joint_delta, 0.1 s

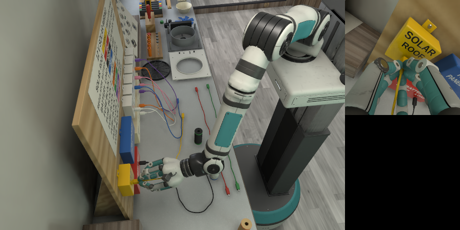R joints -43 63 95 52 -55 90, 671 359 247, 94 0 -34, -10 -95 -29, 9, tips 0 -12 147, 12 -4 147, 5 10 145, -9 10 147, -13 -4 147. Torso joints 922. Base. Camera 562 767 1059, -1 -65 -76, -100 8 -5

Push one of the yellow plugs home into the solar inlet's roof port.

R501503495497500501503t500497500i503499500m505502502r500501500l498499500 B500500500
